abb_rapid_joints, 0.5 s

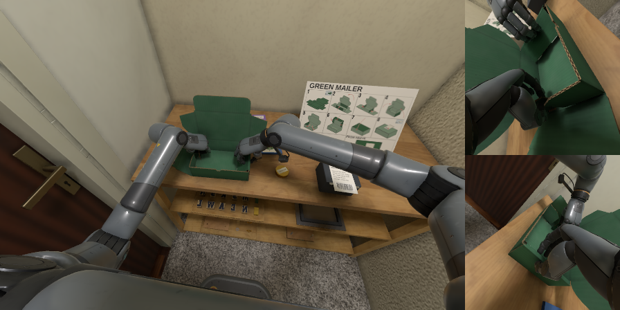R joints 59 44 -69 98 85 -47 -38, 557 9 70, 17 1 -99, -6 100 1, 17, tips 18 31 121, 25 63 123, 6 66 123, -14 68 121. L joints 13 22 -8 101 43 -70 -60, 602 220 37, 37 14 -92, -36 93 0, 0, tips 16 -36 107, 24 -50 109, 6 -45 62, -14 -43 57. Torso joints 685. Base. Head 8 50. Camera 123 9 615, 64 9 -77, 14 -99 0
T_ROB_R: MoveAbsJ [59.5,44.3,-69.3,98.4,85.5,-47.2,-38.5], vmax, fine, tool0;
T_ROB_R: g_MoveTo 16.8;
T_ROB_R: Set_thumb [17.6,31.2,121.3];
T_ROB_R: Set_index [25.0,62.9,123.0];
T_ROB_R: Set_middle [5.6,66.1,122.6];
T_ROB_R: Set_ring [-14.5,68.2,121.0];
T_ROB_L: MoveAbsJ [12.7,22.4,-8.4,101.2,43.2,-70.0,-60.5], vmax, fine, tool0;
T_ROB_L: g_MoveTo 0.0;
T_ROB_L: Set_thumb [15.7,-36.1,106.7];
T_ROB_L: Set_index [24.2,-50.2,108.6];
T_ROB_L: Set_middle [5.6,-45.4,62.4];
T_ROB_L: Set_ring [-13.6,-43.1,56.7];
Set_torso [684.8];
Set_base [0.0,0.0,0.0];
Set_head [8.1,50.1];

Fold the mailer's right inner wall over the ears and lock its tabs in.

T_ROB_R: MoveAbsJ [57.8,44.7,-71.0,98.3,84.5,-43.3,-41.5], vmax, fine, tool0;
T_ROB_R: g_MoveTo 0.0;
T_ROB_R: Set_thumb [19.8,55.3,112.1];
T_ROB_R: Set_index [24.7,53.4,119.7];
T_ROB_R: Set_middle [5.6,63.7,121.7];
T_ROB_R: Set_ring [-14.1,67.5,121.0];
T_ROB_L: MoveAbsJ [13.2,22.3,-8.8,100.0,43.7,-70.1,-61.0], vmax, fine, tool0;
T_ROB_L: Set_thumb [21.4,-55.5,96.5];
T_ROB_L: Set_index [23.3,-33.4,94.9];
T_ROB_L: Set_middle [5.6,-44.6,63.6];
T_ROB_L: Set_ring [-13.4,-42.7,56.7];
Set_base [0.0,0.0,0.1];
Set_head [8.2,50.0];
